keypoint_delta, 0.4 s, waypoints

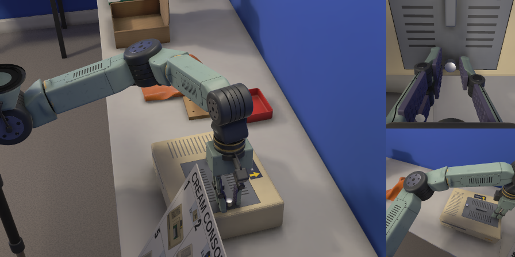R 45 825 848, 0 100 0, 97 0 26, 23. Camera 1706, -2 60 80, 100 4 0

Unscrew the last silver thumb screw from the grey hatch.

R499499500516501501486500498
